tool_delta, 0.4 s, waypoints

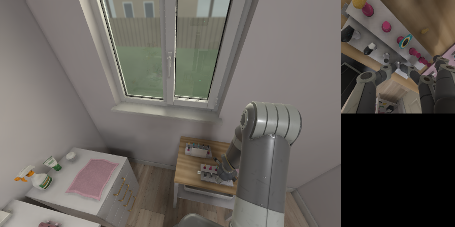R 369 844 345, 17 98 9, 87 -19 45, 7, tips 0 -17 175, 30 98 175, 0 13 178, -30 95 177. Base. Camera 891, 0 62 79, 100 0 0

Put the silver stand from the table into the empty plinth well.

R500504505508501500493t500513494i500501500m500479491r500500500 B500500500
